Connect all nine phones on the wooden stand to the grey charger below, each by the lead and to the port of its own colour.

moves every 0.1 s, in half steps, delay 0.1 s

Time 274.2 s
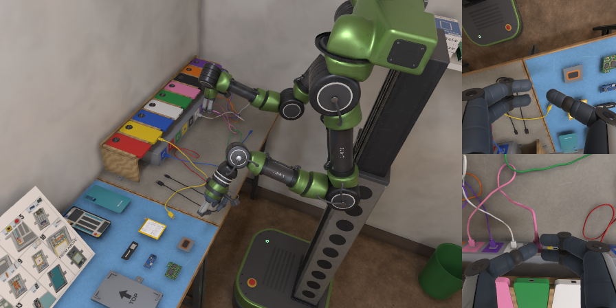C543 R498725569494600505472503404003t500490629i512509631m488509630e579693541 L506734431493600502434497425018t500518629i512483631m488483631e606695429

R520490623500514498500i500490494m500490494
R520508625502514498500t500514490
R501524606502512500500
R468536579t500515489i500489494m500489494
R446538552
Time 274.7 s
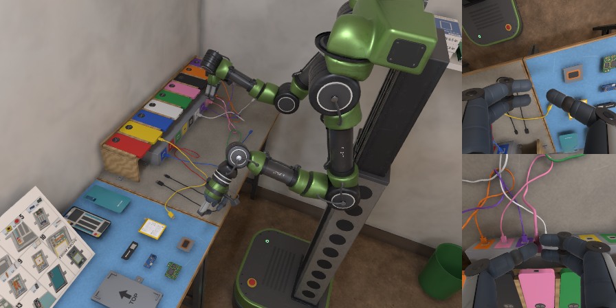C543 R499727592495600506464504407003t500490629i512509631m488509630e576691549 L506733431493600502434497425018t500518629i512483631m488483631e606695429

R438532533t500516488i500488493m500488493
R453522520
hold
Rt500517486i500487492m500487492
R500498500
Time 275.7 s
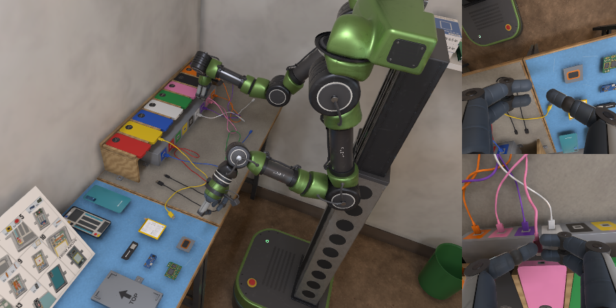C543 R489731597495600506463504407003t500490629i512509631m488509630e568687552 L506734431493600502434497425018t500518629i512483631m488483631e606694429

R482496503
R484496505t500520483i500484490m500484490
R488498503
R490498504500498500500
R492500506500492500500
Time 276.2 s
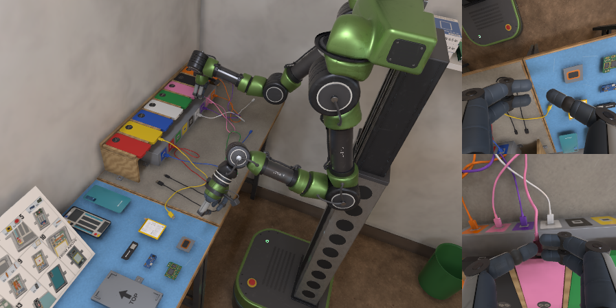C543 R486731598495600506463504407003t500490629i512510631m488509630e565685552 L506733431493600502434497425018t500518629i512483631m488483631e606694429

R492498506500488500500
R490498506500500502500
R490498502500514502500
R490498502500506502500
R492500506502488502500
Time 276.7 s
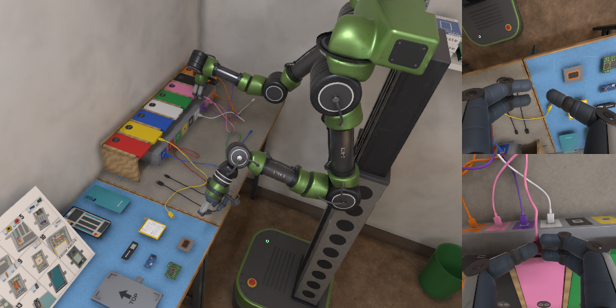C543 R486731598495600506462504407003t500490629i512510631m488509631e564684553 L507733431492600502434497425018t500518629i512483631m488483631e606695429

R494502506505482514500
R496504504509488524500
R496502502507494524500
R494502502
hold
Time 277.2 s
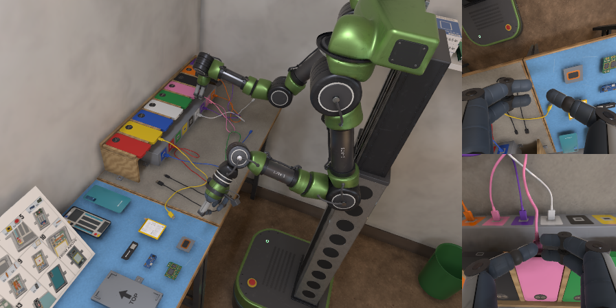C543 R486732599484598509469504405003t500490629i512510631m488510631e571688551 L507733431492600502434497425018t500518629i512483631m488483631e606695429

hold
hold
R496500500t500516488i500487492m500487493
R500500498t500506497i500495498m500495498
Rt500499500i500501500m500501500
R502500498t500498500i500502500m500502500
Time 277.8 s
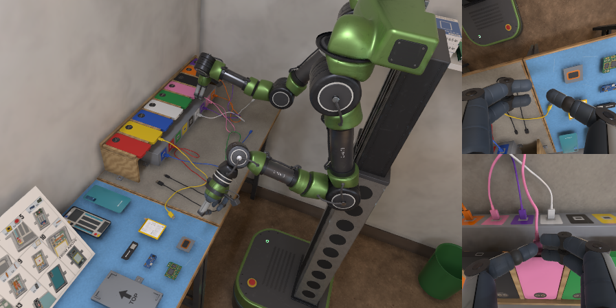C543 R486732598483598509469504405003t500490629i512510632m488510631e571689551 L506733431493600502434497425018t500518629i512483631m488483631e606695429

R508502496502502504500t500496500i500504500m500504500
R520502495502504510500t500495500i500505500m500505500
R526504493501506514500t500495500i500505499m500506500
R530506493501508516500t500497501m500504500
R530506493501508516500m500502500
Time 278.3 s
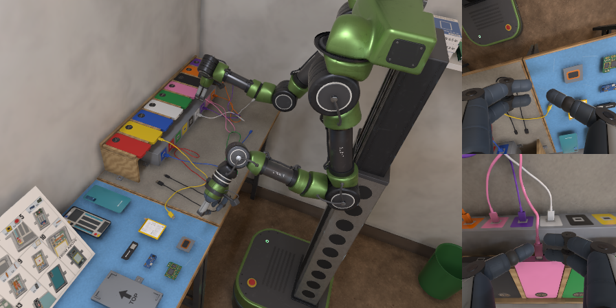C543 R488733598477597511467502406015t500484629i512515631m488516631e577692549 L506733431493600502434497425018t500518629i512483631m488483631e606694429

R528506493501508516500
R520504495
hold
hold
R502500500500500502500
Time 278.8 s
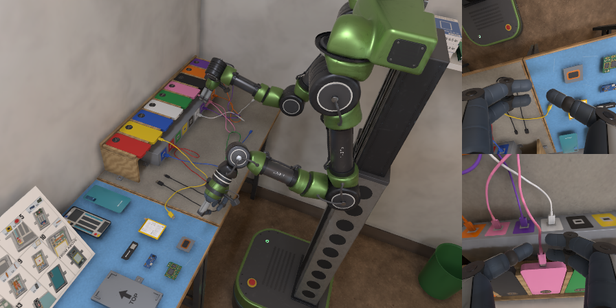C543 R492734597470595512463500407016t500483630i512516631m488516631e583694547 L506733431493600502434497425018t500518629i512483631m488483631e606695429

hold
hold
hold
R506502504504500510500
R508506508507502516500
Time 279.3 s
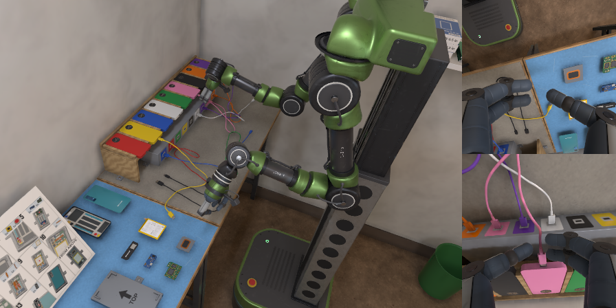C543 R492734597469594512463500407016t500483630i512516631m488516631e584695547 L506733431493600502434497425018t500518629i512483631m488483631e606695429

R506506508507502516500
R500502506
R496500504
R494498504500500500500
R494494504496500490500
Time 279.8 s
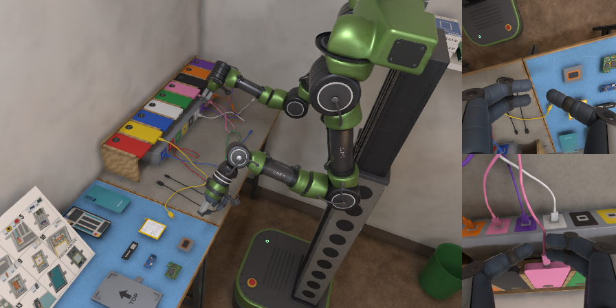C543 R492735599463592515462500407016t500483630i512516631m488516631e587696546 L506733431493600502434497425018t500518629i512483631m488483631e606695429

R494488504491500480500
R494484504489502471500m500499500
R492482506487502469500
R490484508491504478500
R488486507495506488500
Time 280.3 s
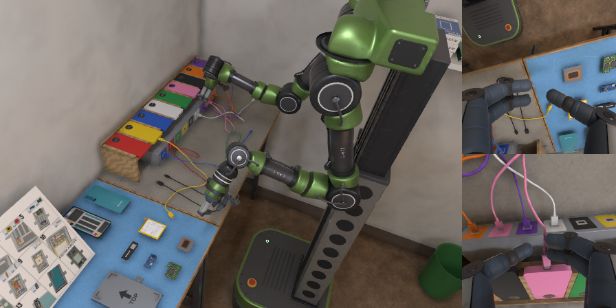C543 R491733599478597509462501407016t500483630i512516631m488517631e577692550 L506733431493600502434497425018t500518629i512483631m488483631e606695429

R492492508498508494500
R494494506498508498500
R496494504m500498499
R496496504
R496498502
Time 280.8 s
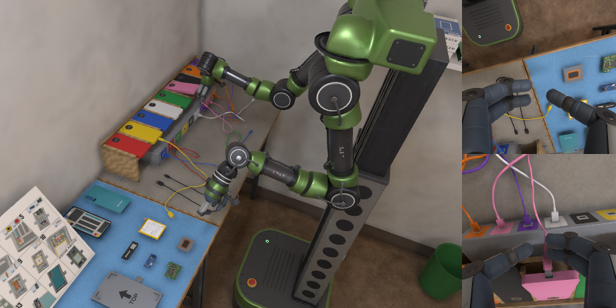C543 R489732600482598509458500409016t500483630i512516631m488516631e573690551 L506733431493600502434497425018t500518629i512483631m488483631e606694429

R498498502
Rm500499499
hold
hold
Rm500499499
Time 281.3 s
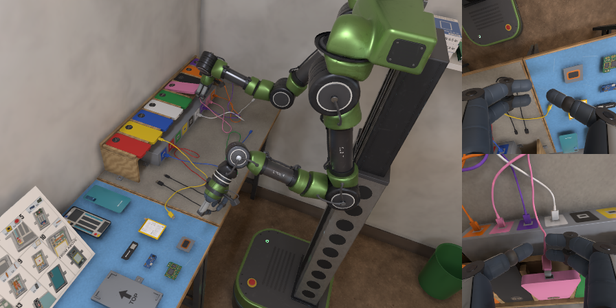C543 R489732600482598509458500409015t500483630i512516631m488516631e573689552 L506733431493600502434497425018t500518629i512483631m488483631e606694429

hold
hold
hold
R502498498
hold
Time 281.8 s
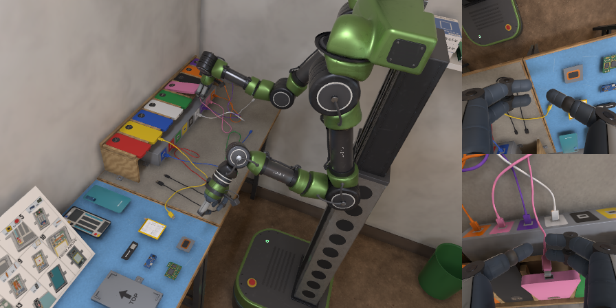C543 R489732600482598509458500409015t500483630i512516631m488515631e573689552 L506734431493600502434497425018t500518629i512483631m488483631e606694429

R504498496
Rm500500499
R506498496
hold
R506498498
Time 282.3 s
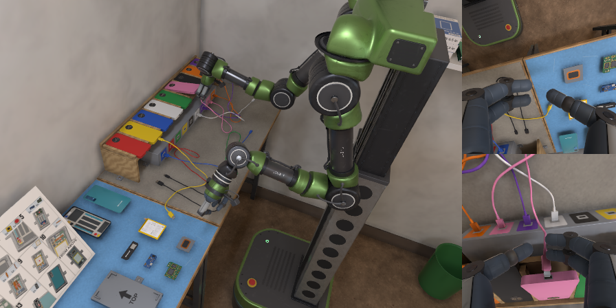C543 R489732600482598509458500409016t500483630i512516631m488516630e573690551 L506733431493600502434497425018t500518629i512483631m488483631e606694429

R506498498
R506498498
R506498496
hold
R504498496
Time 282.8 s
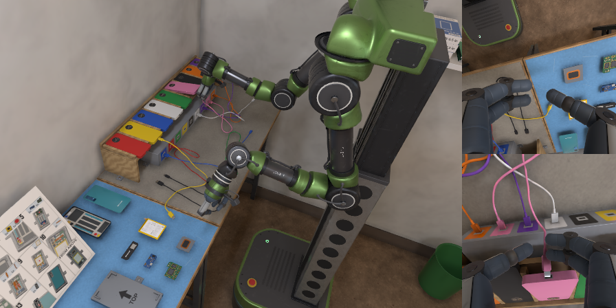C543 R490732600482598509458500409016t500483630i512516631m488516630e574690551 L506733431493600502434497425018t500518629i512483631m488483631e606694429

R504498498m500499500
R504498498
R504498498
hold
hold
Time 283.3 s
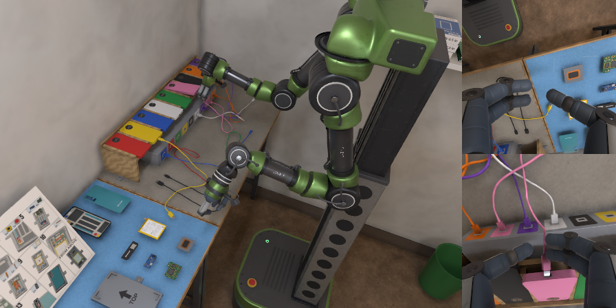C543 R491732599482598509458500409016t500483630i512516631m488516631e575690551 L506733431493600502434497425018t500518629i512483631m488483631e606694429

hold
hold
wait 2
R502498498
R504498498
hold
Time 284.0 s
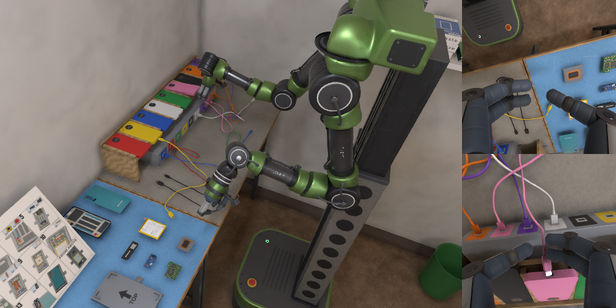C543 R491732599482598509458500409016t500483630i512516631m488516631e575691551 L506733431493600502434497425018t500518629i512483631m488483631e606694429

R504498498
Rm500501500
R504498498m500501500
Rm500499500
R504498498m500499500
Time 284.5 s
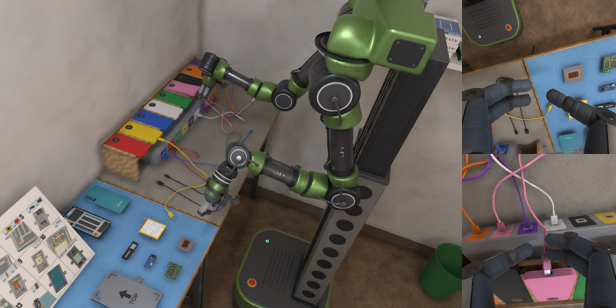C543 R491732599482598509458500409016t500483630i512516631m488517631e575691550 L506733431493600502434497425018t500518629i512483631m488483631e606694429

R504498498
R504498498
R504498498m500499499
hold
hold
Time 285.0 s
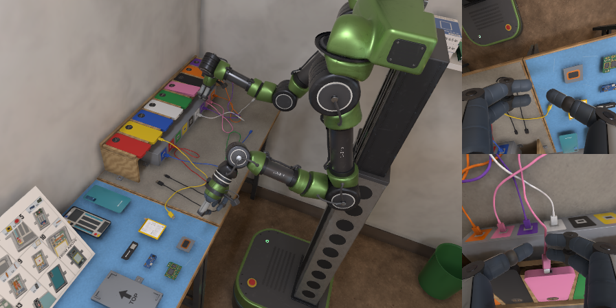C543 R492732599482598509458500409016t500483630i512516631m488516631e576691550 L506733431493600502434497425018t500518629i512483631m488483631e606694429

hold
hold
hold
hold
R504498498
hold
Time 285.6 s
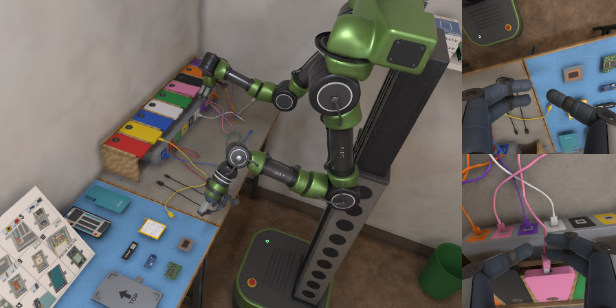C543 R492732598482598509458500409016t500483630i512516631m488516631e576691550 L506733431493600502434497425018t500518629i512483631m488483631e606695429

hold
Rm500499499
R502498500
hold
R502498500
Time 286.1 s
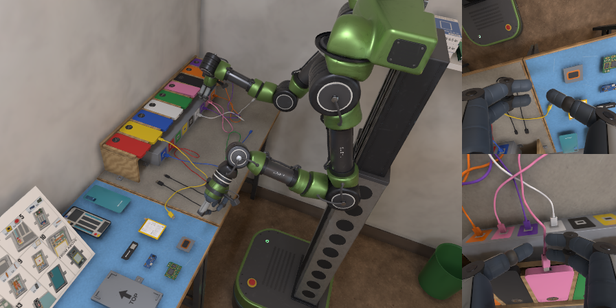C543 R492732598482598509458500409016t500483630i512516631m488516630e576691550 L506733431493600502434497425018t500518629i512483631m488483631e606695429

hold
hold
hold
R502498500
hold
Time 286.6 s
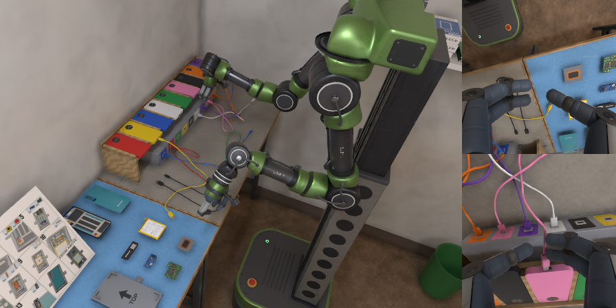C543 R492732598482598509458500409016t500483630i512516631m488516630e576691550 L506733431493600502434497425018t500518629i512483631m488483631e606695429

hold
hold
hold
R498498498t500501500
R498498496t500503499i500498500m500499500
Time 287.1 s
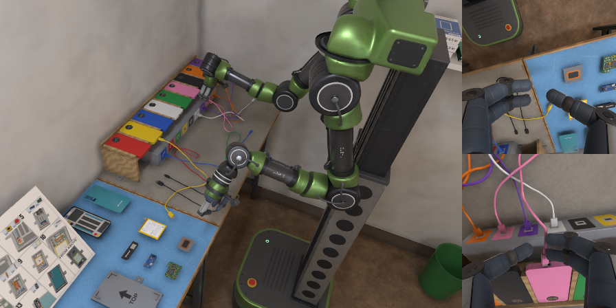C543 R493732598482598509458500409015t500484630i512516630m488516630e576691550 L506733431493600502434497425018t500518629i512483631m488483631e606695429

R498498494t500504498i500497499m500498500
R498498494
R498498494t500502499i500497499m500498500
R498498494t500502499
Rt500502499i500498499m500498499
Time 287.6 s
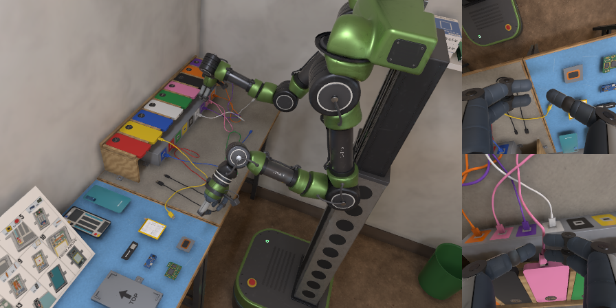C543 R492732597482598509458500409008t500488628i512513630m488513630e576691550 L506734431493600502434497425018t500518629i512483631m488483631e606695429

Rt500503499i500498499m500498499
R500498498i500497499m500497499
Rt500503499
Rt500503499i500497499m500497499
Rt500503499i500497499m500497499
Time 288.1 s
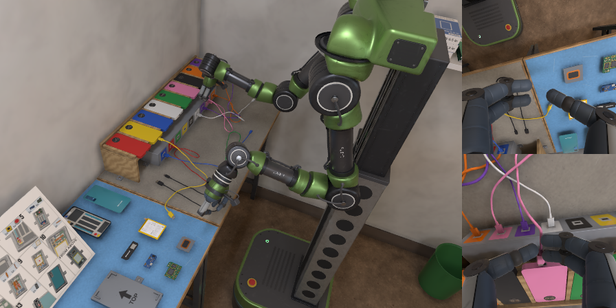C543 R492732597481598509458500409001t500492626i512510628m488510628e576691550 L506733431493600502434497425018t500518629i512483631m488483631e606695429

Rt500503499i500497499m500496499
Rt500503499i500497499
Rt500499504i500500503m500500503
Rt500500504i500498503m500498503
R504500498t500501503i500498502
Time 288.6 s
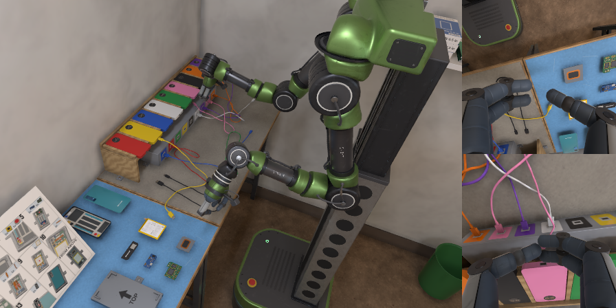C543 R492732597482598509458500409000t500493629i512508630m488507630e576691550 L506734431493600502434497425018t500518629i512483631m488483631e606694429

Rt500500501i500499500m500499500
Rt500504497i500497498m500497498
Rt500507495i500495497m500495497
Rt500508495i500494497m500494497
Rt500504497i500496498m500496498
Rt500500501i500500501m500500501
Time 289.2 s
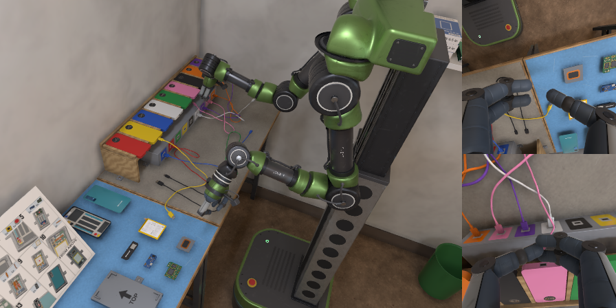C543 R492732597482598509458500409000t500496628i512505630m488505630e576691549 L506733431493600502434497425018t500518629i512483631m488483631e606694429

R504504496500500498500t500498501i500501501m500501501
R509512488500498496500t500493502i500506501m500506501
R509526480498496492500t500488501i500510500m500510500
R503540476497494486500t500487501i500511500m500511500
R497546478497494482500
R493542482497494482500
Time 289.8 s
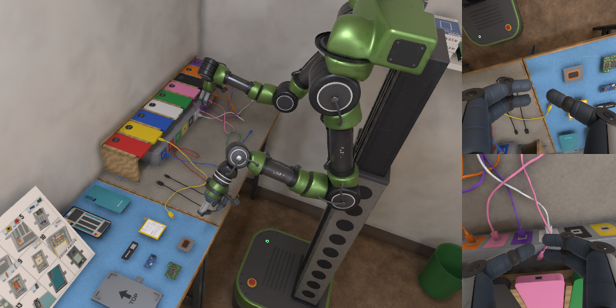C543 R492738593488599507461502408015t500483629i512515630m488515630e575691549 L506733431493600502434497425018t500518629i512483631m488483631e606694429

R493532486497494484500m500502500
R496518492
hold
hold
hold
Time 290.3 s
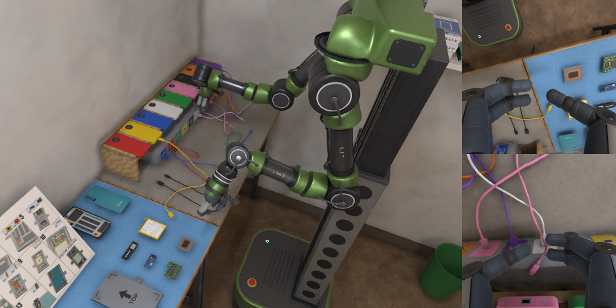C543 R492742591495600506463503407018t500482630i512517630m488517630e571689549 L506734431493600502434497425018t500518629i512483631m488483631e606694429

R502498500
hold
hold
R500498500
R500498500
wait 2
R488514497
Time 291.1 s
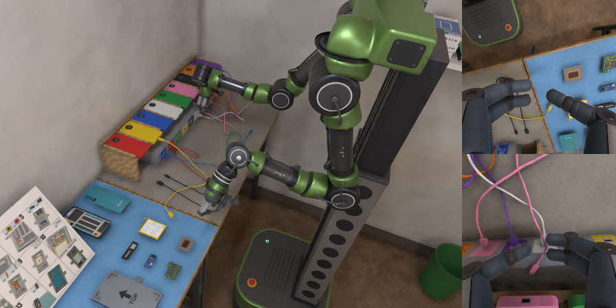C543 R491742591495600505463503407018t500482630i512517630m488517630e571689549 L506733431493600502434497425018t500518629i512483631m488483631e606694429

R478528495
R476538495
R484536495502500502500
R492524498
hold
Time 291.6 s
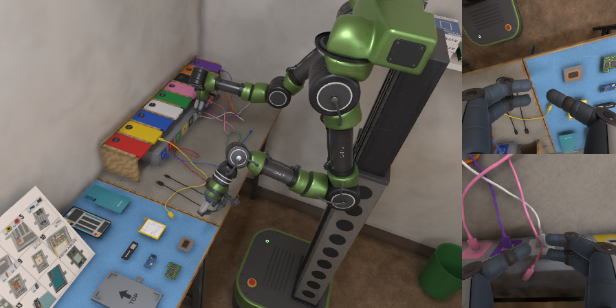C543 R488748591495600506463504407018t500482630i512517630m488517630e568687549 L506734431493600502434497425018t500518629i512483631m488483631e606694429

hold
Rt500504500i500496500m500496500
Rt500505500i500495500m500495500
Rt500505500
Rt500505500i500495500m500495500
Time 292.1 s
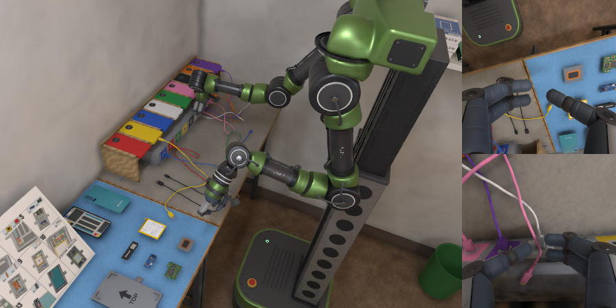C543 R487749591494600506463504407011t500485630i512513630m488514630e568687549 L506733431493600502434497425018t500518629i512483631m488483631e606694429

Rt500505500i500495500m500495500
Rt500505500i500495500m500495500
Rt500505500i500495500m500495500
Rt500505500i500495500m500495500
Rt500505500i500495500m500495500
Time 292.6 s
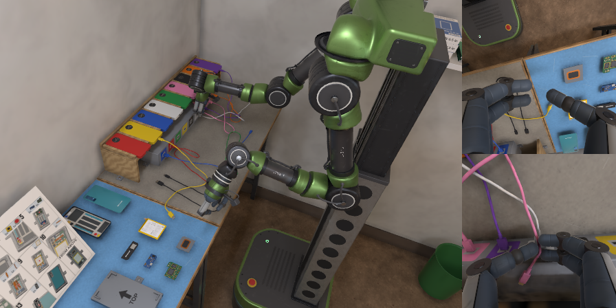C543 R487749591494600506463504407000t500492630i512507631m488508631e568687549 L506733431493600502434497425018t500518629i512483631m488483631e606694429

Rt500506499i500495500m500494499
Rt500501499i500494500m500493499
Rt500504497i500498498m500497498
Rt500507495i500496497m500495496
hold
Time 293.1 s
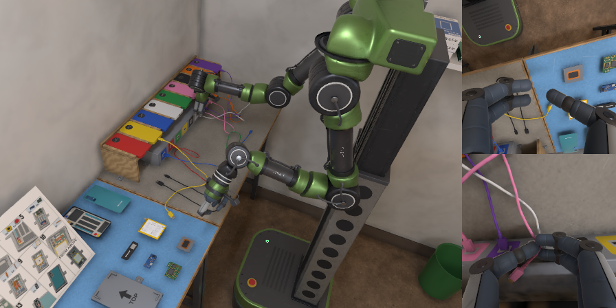C543 R487749591494600506463504407000t500492631i512504632m488505632e568687549 L506734431493600502434497425018t500518629i512483631m488483631e606694429

Rm500495497
hold
hold
R513494487500488500500
R523492473500476500500
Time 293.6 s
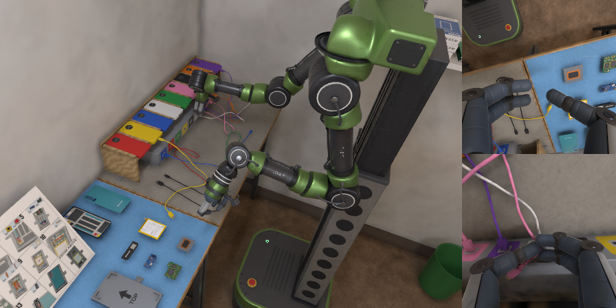C543 R488749590494600506464504407000t500493631i512504631m488506631e568687549 L506734431493600502434497425018t500518629i512483631m488483631e606694429

R536490458498464500500
R544492448498456500500
R549496440500456498500
R551504436500456500500
R547512436500460500500
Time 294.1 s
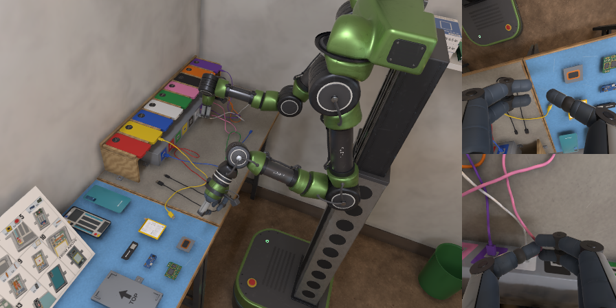C543 R496748580494600504492504400000t500493631i512504631m488505631e583695543 L506733431493600502434497425018t500518629i512483631m488483631e606694429

R545520438500462500500
R543530440500464500500
R541538444500468500500
R536550452500474500500
R530556459498480500500
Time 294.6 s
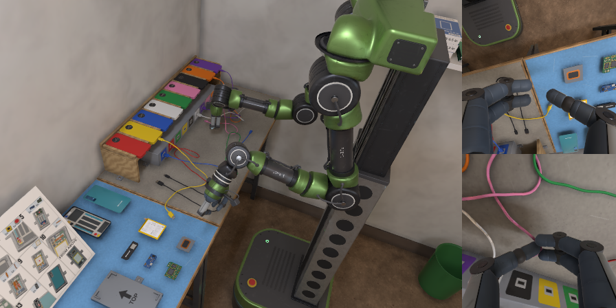C543 R504754568493600503517504401000t500493631i512504631m488505631e597699539 L506733431493600502434497425018t500518629i512483631m488483631e606695429

R523558469498486500500
R515552479
R511536488500496500500t500502498i500501499m500500499
Rt500493499i500509500m500507499
Rt500488499i500514500m500512499
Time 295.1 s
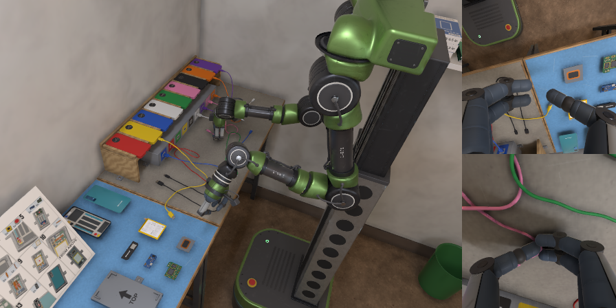C543 R507764564493600502523503403000t500493629i512506630m488507631e601699538 L506733431493600502434497425018t500518629i512483631m488483631e606695429

Rt500487500i500514500m500513500
Rt500488500i500511500
Rt500491500i500508500m500504500
Rt500493501i500505501m500501500
R502498500t500497501i500503501
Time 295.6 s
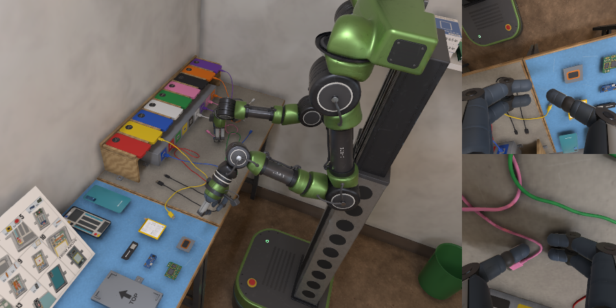C543 R507764564493600502523503403025t500478628i512520629m488519631e601699538 L506734431493600502434497425018t500518629i512483631m488483631e606695429

R502488500t500503500i500499501m500498500
R502476500t500505499i500497500m500497499
R502468500
R502464500t500503499
R502474500t500499502i500500501m500502501
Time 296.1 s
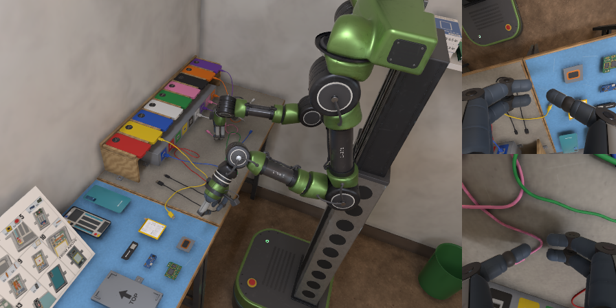C543 R507760564493600502523503403018t500482628i512518630m488516630e601699538 L506734431493600502434497425018t500518629i512483631m488483631e606695429

Rt500499502i500501501
hold
Rm500501500
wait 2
R496498502500514502500t500501499i500499500m500499500
R490498508500528502500t500504498i500498499m500497499
